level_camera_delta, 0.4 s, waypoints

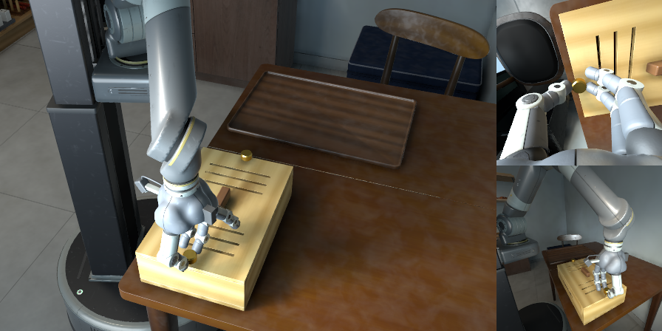R -106 807 705, 1 100 3, 55 -3 84, 24, tips 0 -25 176, 30 19 177, 0 22 179, -30 109 169. Base. Camera 936, 0 64 77, 100 -1 0

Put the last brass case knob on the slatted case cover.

R500507500500500500485t500504499i500499500m500494498r500494503 B500500500
